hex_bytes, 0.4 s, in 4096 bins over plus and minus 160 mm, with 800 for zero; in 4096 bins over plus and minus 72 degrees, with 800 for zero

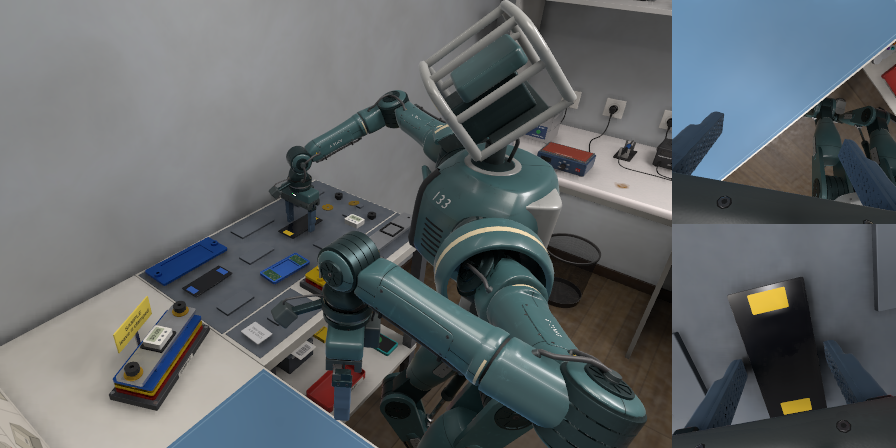R -93 830 1312, 0 100 1, -77 0 63, 74. L 22 590 515, 0 100 0, 8 0 100, 110. Base. Camera 849, 1 54 84, 100 -2 0

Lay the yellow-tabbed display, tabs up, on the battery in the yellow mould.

8008008008008008007D3800800800800800800000800800800
